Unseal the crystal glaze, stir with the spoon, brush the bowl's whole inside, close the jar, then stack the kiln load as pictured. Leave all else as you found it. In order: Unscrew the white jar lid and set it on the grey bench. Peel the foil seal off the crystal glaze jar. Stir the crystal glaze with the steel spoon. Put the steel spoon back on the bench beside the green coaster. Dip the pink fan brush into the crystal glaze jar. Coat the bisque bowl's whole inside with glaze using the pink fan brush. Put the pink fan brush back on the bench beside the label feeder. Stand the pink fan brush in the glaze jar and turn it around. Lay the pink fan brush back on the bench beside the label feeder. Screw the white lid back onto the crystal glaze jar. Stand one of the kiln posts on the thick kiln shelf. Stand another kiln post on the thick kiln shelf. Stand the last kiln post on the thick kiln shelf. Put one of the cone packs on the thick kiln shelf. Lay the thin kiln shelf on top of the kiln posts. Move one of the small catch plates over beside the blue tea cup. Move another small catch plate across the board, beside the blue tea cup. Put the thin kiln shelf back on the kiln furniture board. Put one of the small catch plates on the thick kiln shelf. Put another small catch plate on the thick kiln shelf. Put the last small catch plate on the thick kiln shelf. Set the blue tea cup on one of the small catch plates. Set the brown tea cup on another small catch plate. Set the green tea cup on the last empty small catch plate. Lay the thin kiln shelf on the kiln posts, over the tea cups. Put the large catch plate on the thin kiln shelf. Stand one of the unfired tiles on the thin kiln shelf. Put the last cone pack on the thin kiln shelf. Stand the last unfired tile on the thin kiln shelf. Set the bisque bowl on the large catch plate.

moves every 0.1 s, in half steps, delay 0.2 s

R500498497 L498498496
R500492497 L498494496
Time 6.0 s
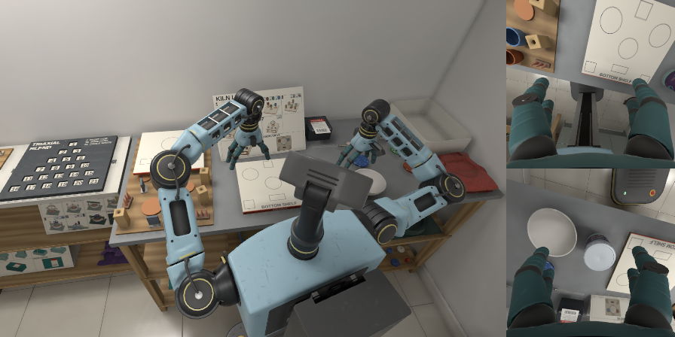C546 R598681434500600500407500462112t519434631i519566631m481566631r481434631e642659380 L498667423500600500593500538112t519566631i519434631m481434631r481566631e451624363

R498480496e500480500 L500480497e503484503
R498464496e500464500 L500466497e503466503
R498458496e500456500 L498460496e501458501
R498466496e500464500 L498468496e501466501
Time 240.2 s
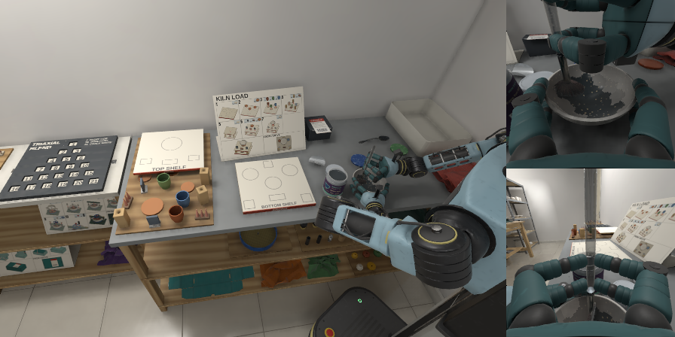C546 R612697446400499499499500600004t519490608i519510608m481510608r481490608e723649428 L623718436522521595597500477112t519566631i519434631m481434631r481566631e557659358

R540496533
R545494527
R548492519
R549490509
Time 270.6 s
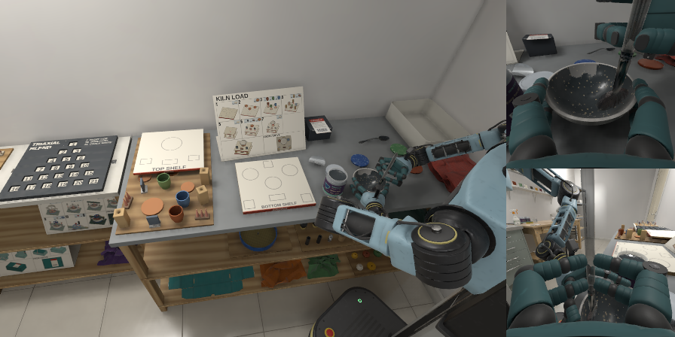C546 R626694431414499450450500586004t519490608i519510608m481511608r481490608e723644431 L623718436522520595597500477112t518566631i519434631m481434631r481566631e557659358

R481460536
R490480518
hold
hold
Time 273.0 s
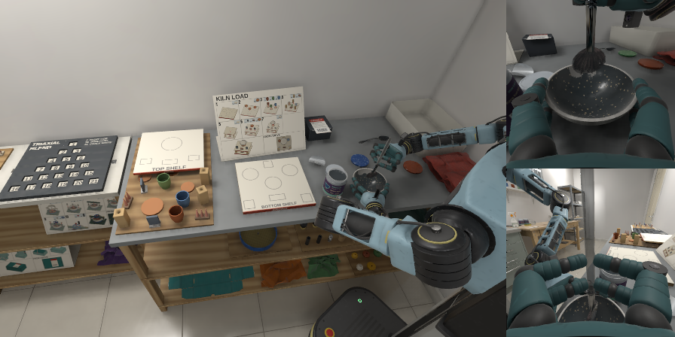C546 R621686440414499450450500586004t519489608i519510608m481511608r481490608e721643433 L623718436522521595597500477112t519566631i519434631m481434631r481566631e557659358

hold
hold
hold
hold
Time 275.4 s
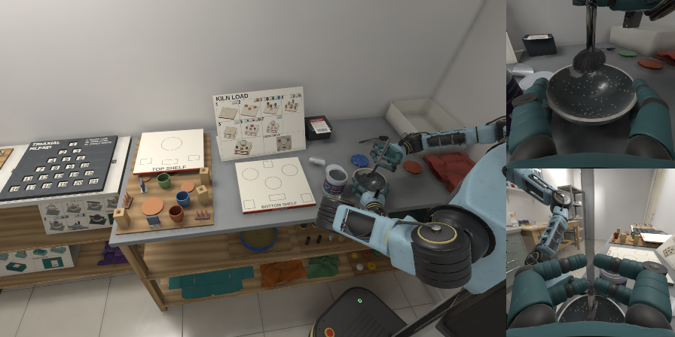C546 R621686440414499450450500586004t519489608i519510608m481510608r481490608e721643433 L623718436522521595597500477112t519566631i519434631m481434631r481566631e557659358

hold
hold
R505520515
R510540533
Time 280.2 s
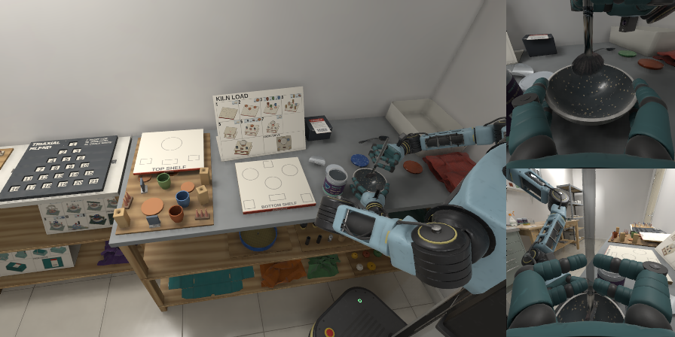C546 R621686440413500450450500587004t519489608i519510608m481510608r481489608e721643433 L623718436522520595597500477112t519566631i519434631m481434631r481566631e557659358

R500498497
hold
hold
hold
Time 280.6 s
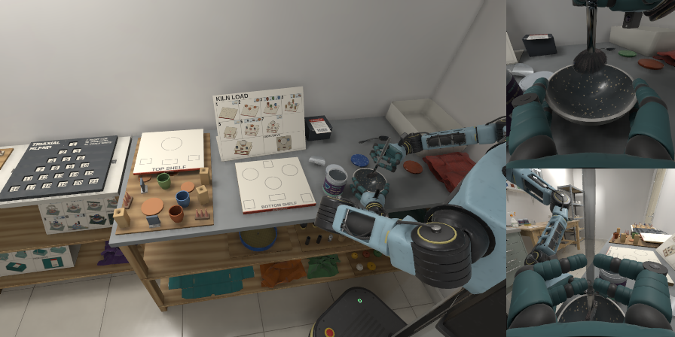C546 R621686440414499450450500586004t519489608i519510608m481510608r481490608e721643433 L623718436522521595597500477112t519566631i519434631m481434631r481566631e557659358

hold
Lt499499501
hold
hold
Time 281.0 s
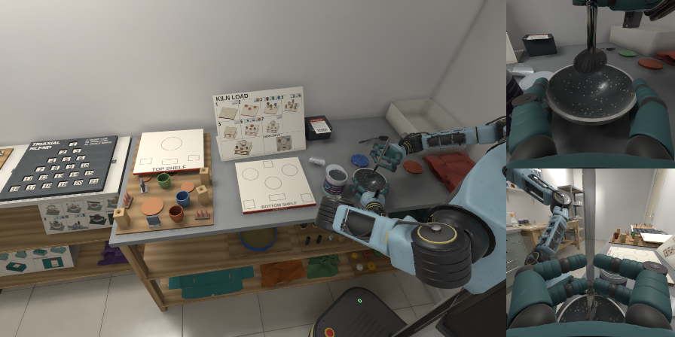C546 R621686440414499450450500586004t519489608i519510608m481510608r481490608e721643433 L623718436522521595597500477112t519566631i519434631m481434631r481566631e557659358

hold
hold
hold
hold
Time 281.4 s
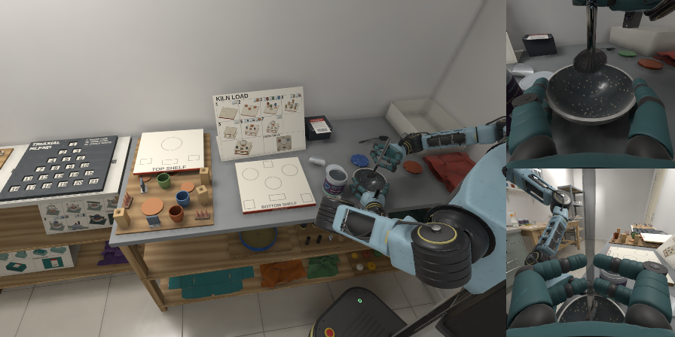C546 R621686440414499450450500586004t519489608i519510608m481510608r481490608e721643433 L623718436522520595597500477112t519566632i519434631m481434631r481566631e557659358

Lt498500500i500502501
hold
hold
Lt499499499
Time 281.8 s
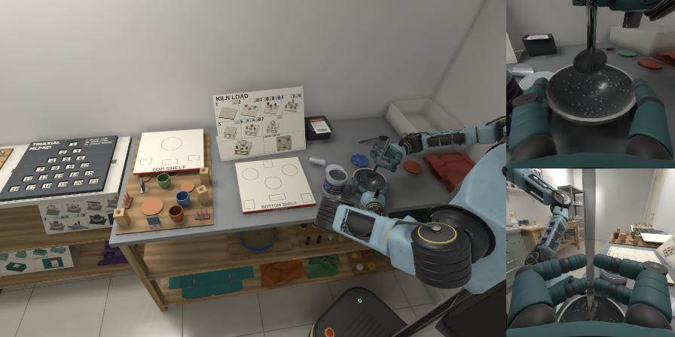C546 R621686440414499450450500586004t519489608i519510608m481510608r481490608e721643433 L623718436522520595597500477112t518566632i519434631m481434631r481566631e557659358

hold
hold
hold
hold
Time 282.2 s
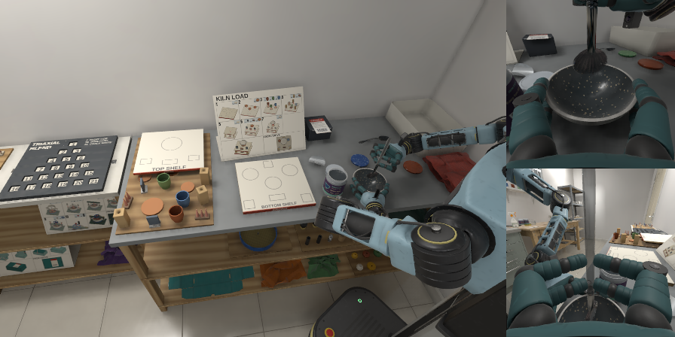C546 R621686440414499450450500586004t519489608i519510608m481510608r481490608e721643433 L623718436522520595597500477112t518566631i519434631m481434631r481566631e557659358

hold
Lt499500501
hold
hold
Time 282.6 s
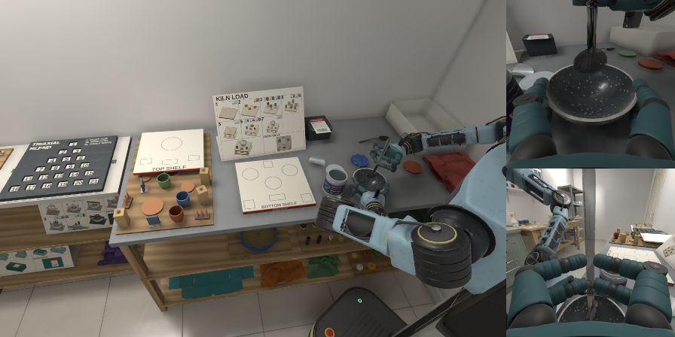C546 R621686440414499450450500586004t519489608i519510608m481510608r481490608e721643433 L623718436522521595597500477112t518566630i519434631m481434631r481566631e557659358

Li500501500
hold
hold
hold
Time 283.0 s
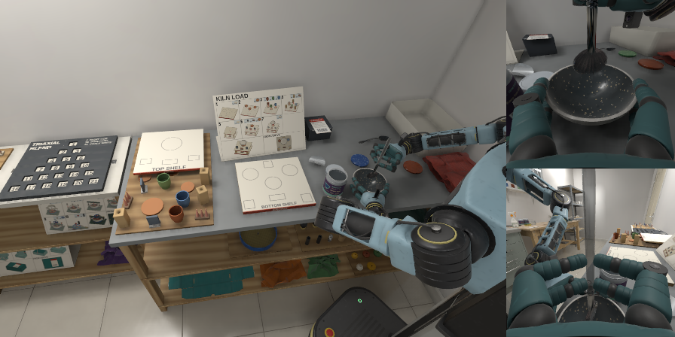C546 R621686440414499450450500586004t519489608i519510608m481510608r481490608e721643433 L623718436522520595597500477112t518566631i519434631m481434631r481566631e557659358

hold
Lt499499500
hold
Li500501501
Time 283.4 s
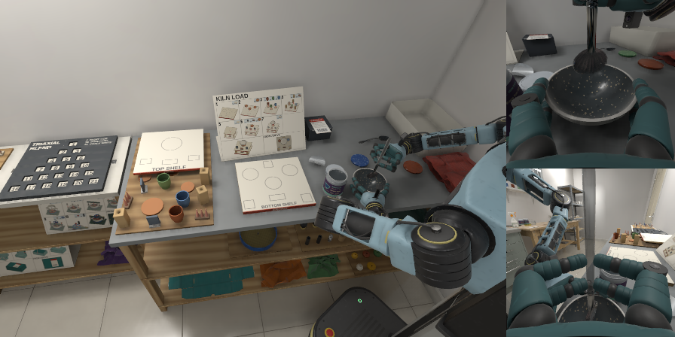C546 R621686440414499450450500586004t519489608i519510608m481510608r481490608e721643433 L623718436522520595597500477112t518566631i519434631m481434631r481566631e557659358

hold
hold
hold
hold
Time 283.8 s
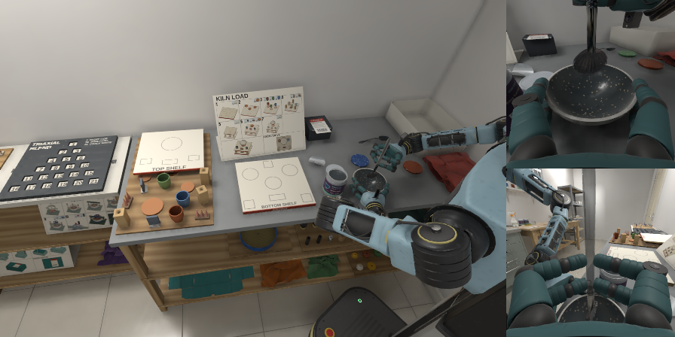C546 R621686440414499450450500586004t519489608i519510608m481510608r481490608e721643433 L623718436522520595597500477112t518566631i519434631m481434631r481566631e557659358

hold
hold
hold
hold
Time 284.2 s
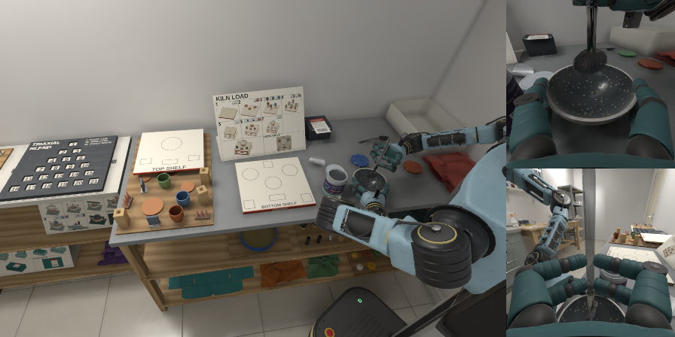C546 R621686440414499450450500586004t519489608i519510608m481510608r481490608e721643433 L623718436522520595597500477112t518566631i519434631m481434631r481566631e557659358

hold
hold
Lt500500501i500502500
hold
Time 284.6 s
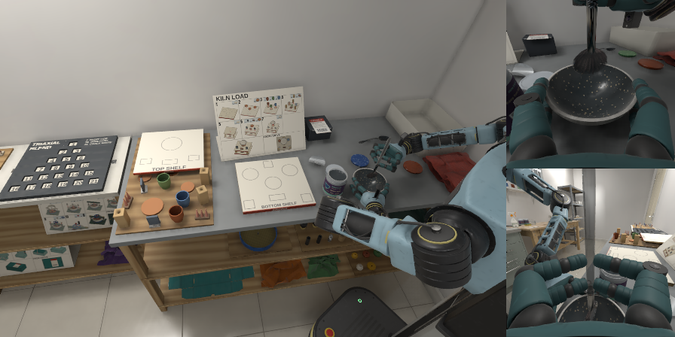C546 R621686440414499450450500586004t519489608i519510608m481510608r481490608e721643433 L623718436522520595597500477112t518566631i519434631m481434631r481566631e557659358

hold
hold
Lt499499500
hold
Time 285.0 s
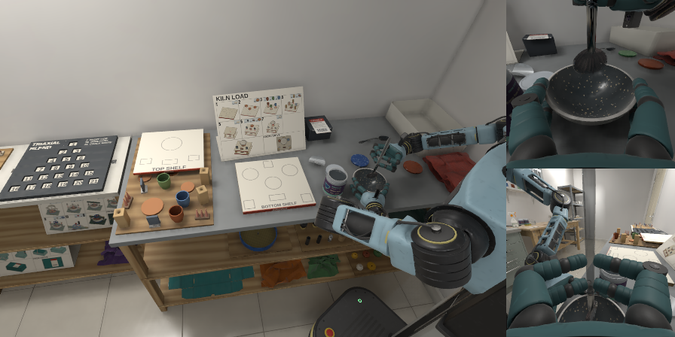C546 R621686440414499450450500586004t519489608i519510608m481510608r481490608e721643433 L623718436522521595597500477112t519566632i519434631m481434631r481566631e557659358

hold
hold
Lt498499500i500501501
hold
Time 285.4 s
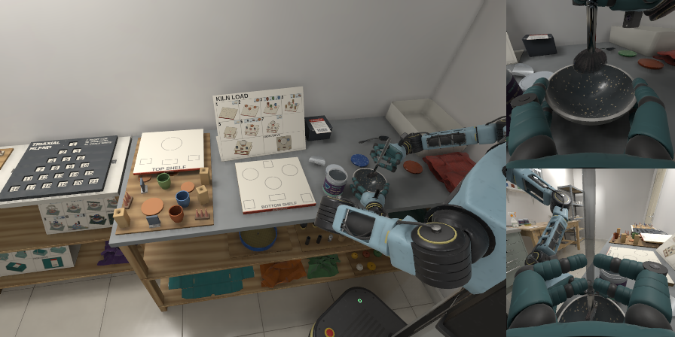C546 R621686440414499450450500586004t519489608i519510608m481510608r481490608e721643433 L623718436522521595597500477112t519566631i519434631m481434631r481566631e557659358

hold
Lt498500499
hold
hold
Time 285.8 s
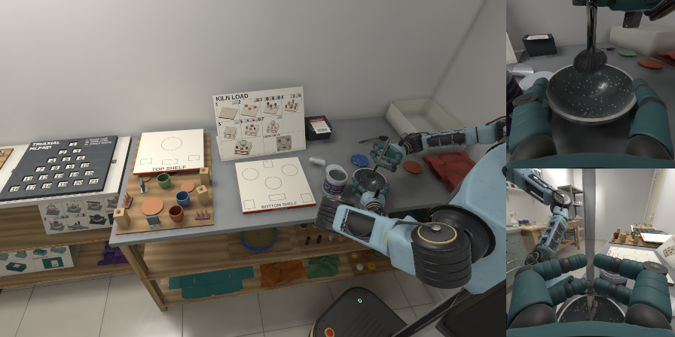C546 R621686440414499450450500586004t519489608i519510608m481510608r481490608e721643433 L623718436522520595597500477112t519566631i519434631m481434631r481566631e557659358

Lt499500500
Li500501500
hold
Rt500507495i500493496 Lt499499501
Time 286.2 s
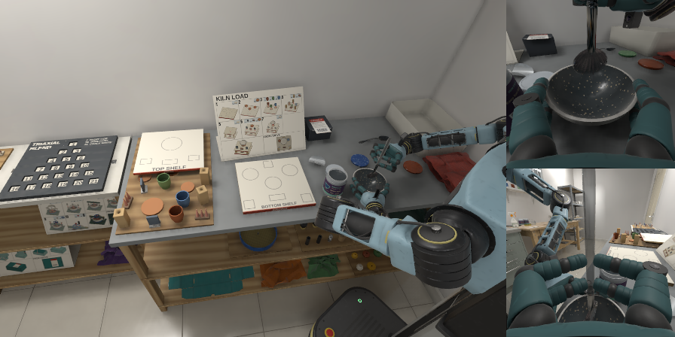C546 R621686440414499450450500586004t519489608i519510608m481510608r481490608e721643433 L623718436522520595597500477112t518566630i519434631m481434631r481566631e557659358

hold
hold
hold
hold
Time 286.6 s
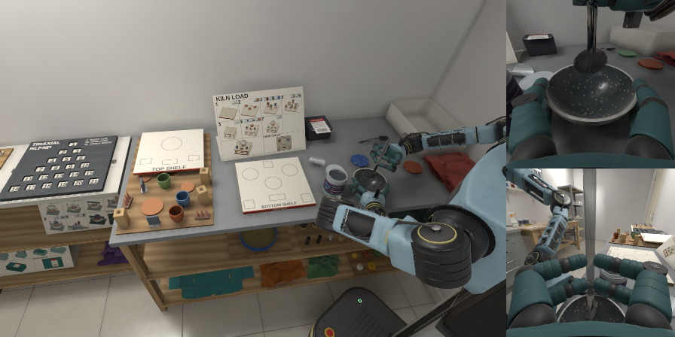C546 R621686440414499450450500586004t519490608i519510608m481510608r481490608e721643433 L623718436522520595597500477112t518566631i519434631m481434631r481566631e557659358

hold
hold
hold
hold
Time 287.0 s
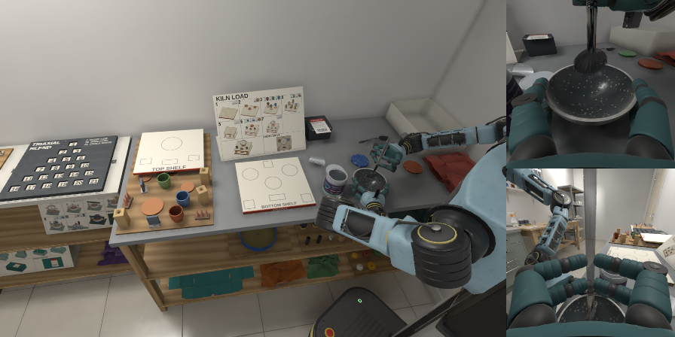C546 R621686440414499450450500586004t519490608i519510608m481510608r481490608e721643433 L623718436522520595597500477112t518566631i519434631m481434631r481566631e557659358

hold
Lt500500501i500501501
hold
hold
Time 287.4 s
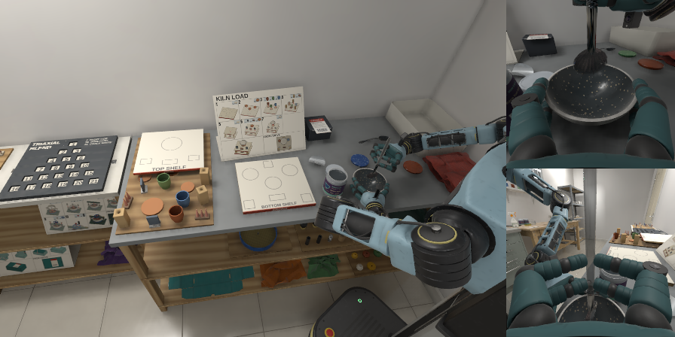C546 R621686440414499450450500586004t519490608i519510608m481510608r481490608e721643433 L623718436522520595597500477112t518566631i519434631m481434631r481566631e557659358

Lt499499500
hold
hold
Lt499500499
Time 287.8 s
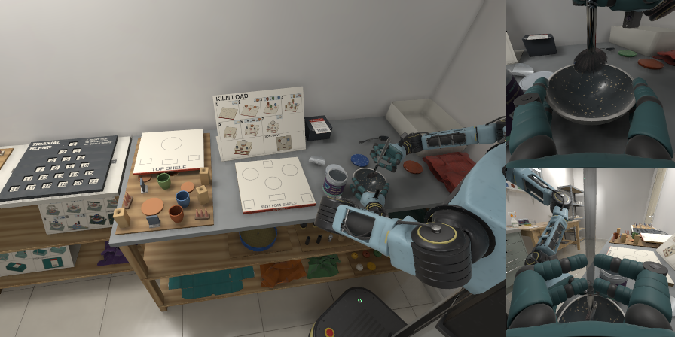C546 R621686440414499450450500586004t519490608i519510608m481510608r481490608e721643433 L623718436522521595597500477112t519566632i519434631m481434631r481566631e557659358

hold
Li500502500
Lt498500500
hold
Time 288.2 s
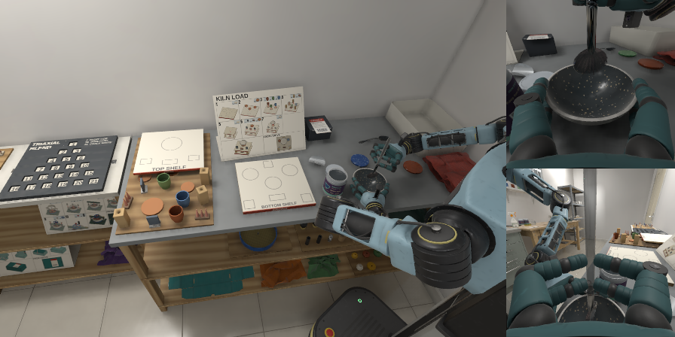C546 R621686440414499450450500586004t519490608i519510608m481510608r481490608e721643433 L623718436522521595597500477112t519566631i519434631m481434631r481566631e557659358

Rt500506495i500492495
hold
hold
hold
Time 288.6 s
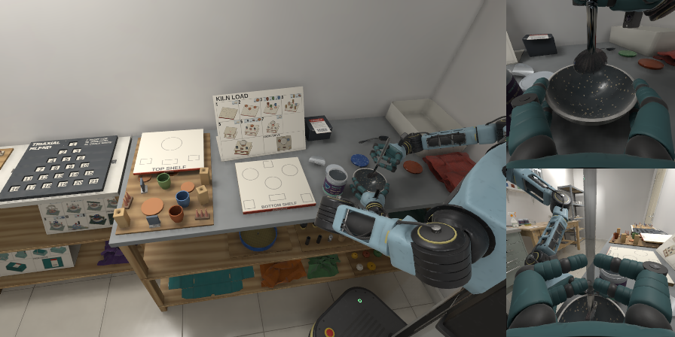C546 R621686440414499450450500586004t519490608i519510608m481510608r481490608e721643433 L623718436522521595597500477112t518566631i519434631m481434631r481566631e557659358

hold
Lt499499501
Li500501501
hold
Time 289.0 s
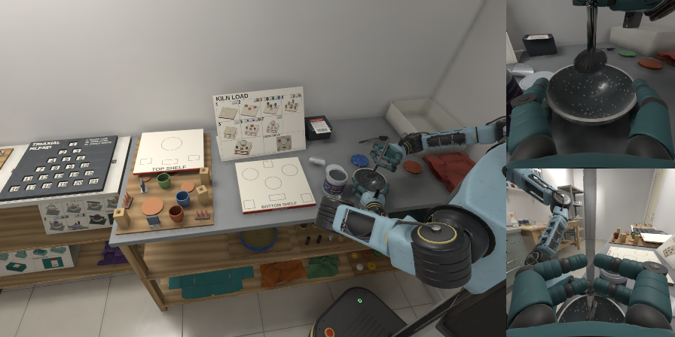C546 R621686440414499450450500586004t519490608i519510608m481510608r481490608e721643433 L623718436522521595597500477112t518566631i519434631m481434631r481566631e557659358

hold
hold
hold
hold
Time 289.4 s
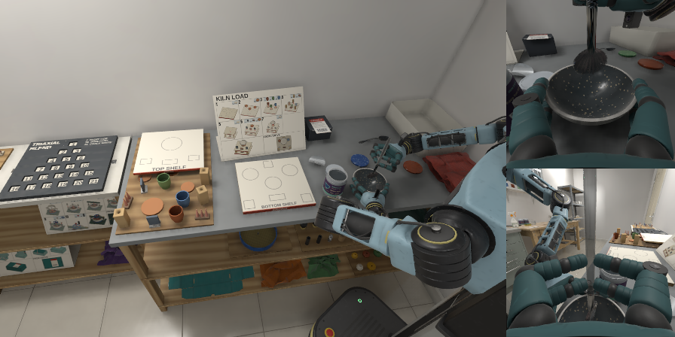C546 R621686440414499450450500586004t519490608i519510608m481510608r481490608e721643433 L623718436522520595597500477112t518566631i519434631m481434631r481566631e557659358

Lt499499500
hold
Li500501500
hold
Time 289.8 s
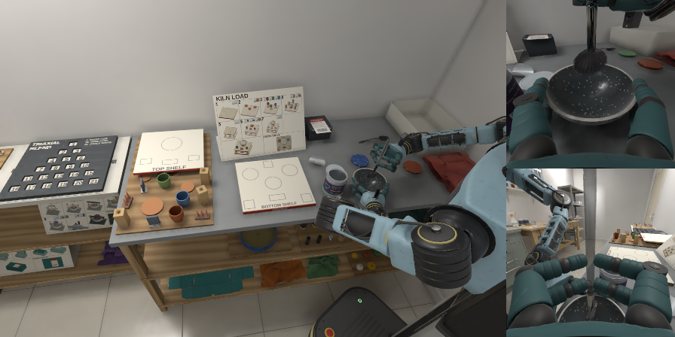C546 R621686440414499450450500586004t519490608i519510608m481510608r481490608e721643433 L623718436522520595597500477112t518566631i519434631m481434631r481566631e557659358

hold
hold
Lt499500500
hold
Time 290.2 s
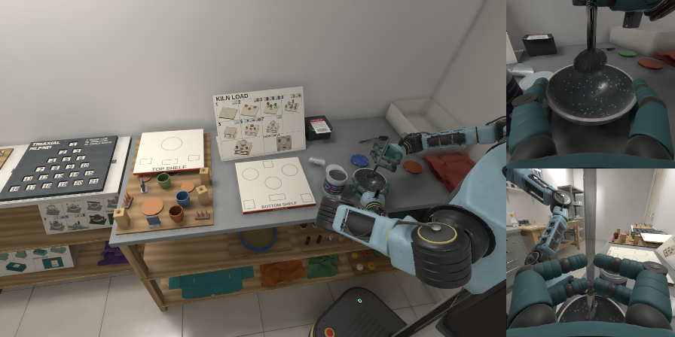C546 R621686440414499450450500586004t519490608i519510608m481510608r481490608e721643433 L623718436522520595597500477112t519566631i519434631m481434631r481566631e557659358

hold
hold
hold
hold
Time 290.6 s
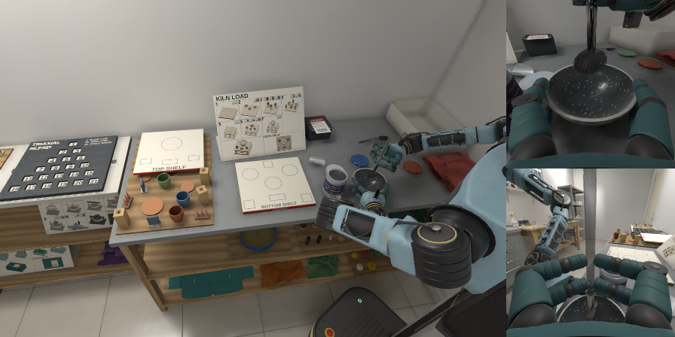C546 R621686440414499450450500586004t519490608i519510608m481510608r481490608e721643433 L623718436522521595597500477112t519566631i519434631m481434631r481566631e557659358

hold
hold
hold
hold
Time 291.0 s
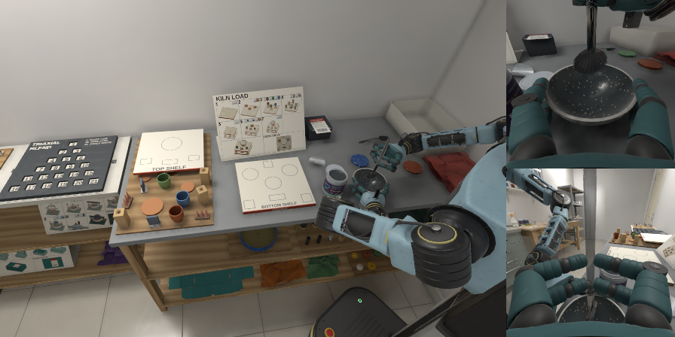C546 R621686440414499450450500586004t519490608i519510608m481510608r481490608e721643433 L623718436522521595597500477112t519566631i519434631m481434631r481566631e557659358

hold
Rt500506496i500491494m500492494
hold
hold
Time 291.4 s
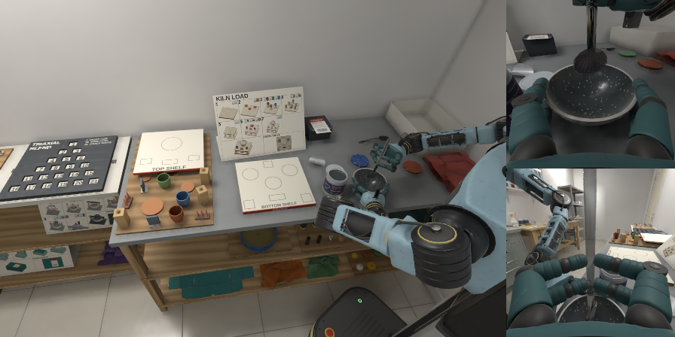C546 R621686440414499450450500586004t519490608i519510608m481510608r481490608e721643433 L623718436522521595597500477112t519566631i519434631m481434631r481566631e557659358

Li500501501
hold
hold
Li500502501
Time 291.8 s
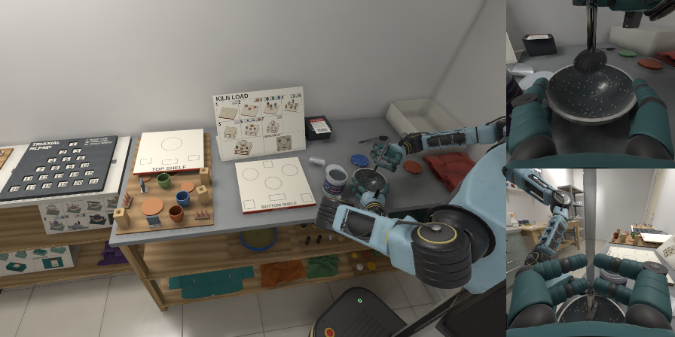C546 R621686440414499450450500586004t519490608i519510608m481510608r481490608e721643433 L623718436522521595597500477112t519566631i519434631m481434631r481566631e557659358

hold
hold
hold
hold
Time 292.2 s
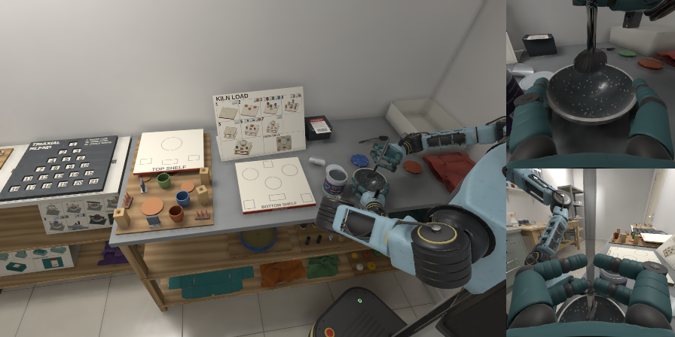C546 R621686440414499450450500586004t519490608i519510608m481510608r481490608e721643433 L623718436522520595597500477112t519566631i519434631m481434631r481566631e557659358

hold
Li500502500
hold
hold
